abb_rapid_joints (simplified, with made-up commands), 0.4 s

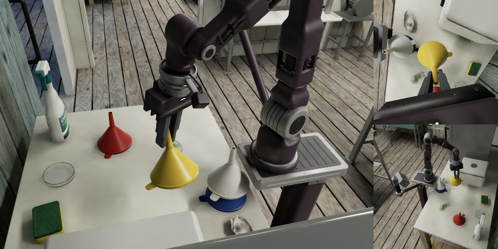R joints -20 1 -2 122 -11 54 82, 399 5 244, 12 -13 -99, 84 54 3, 17. Camera 487 527 692, -20 -77 -61, -97 23 3
MoveAbsJ [-19.9,1.1,-1.9,121.5,-11.1,53.7,82.0], v10, fine, tool0;
g_MoveTo 17.0;

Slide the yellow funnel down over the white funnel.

MoveAbsJ [-21.4,-2.1,0.1,115.4,-9.6,72.4,108.6], v150, fine, tool0;
g_MoveTo 14.0;
